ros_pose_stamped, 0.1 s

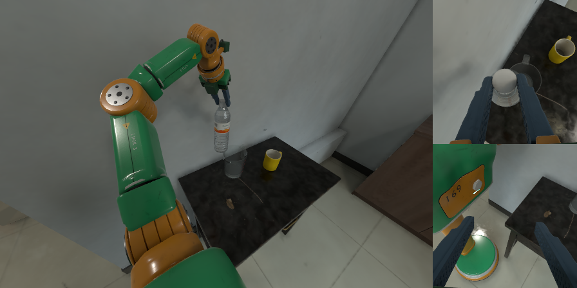R 280 -58 1191, -42 66 -62, 85 53 -1, 80. L 377 493 1171, 46 33 -82, 58 -82 0, 30. Camera 98 76 1383, 40 66 -63, 86 -52 0
right_pose: {position: {x: 0.2796, y: -0.0581, z: 1.1915}, orientation: {x: -0.437, y: -0.786, z: -0.209, w: 0.383}}
right_gripper: {position: 0.0800}
left_pose: {position: {x: 0.3766, y: 0.4931, z: 1.1713}, orientation: {x: -0.909, y: -0.290, z: -0.284, w: 0.090}}
left_gripper: {position: 0.0300}

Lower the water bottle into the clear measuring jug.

right_pose: {position: {x: 0.2804, y: -0.0588, z: 1.1913}, orientation: {x: -0.436, y: -0.786, z: -0.210, w: 0.384}}
left_pose: {position: {x: 0.4158, y: 0.4826, z: 1.1724}, orientation: {x: -0.916, y: -0.258, z: -0.298, w: 0.079}}
left_gripper: {position: 0.0221}
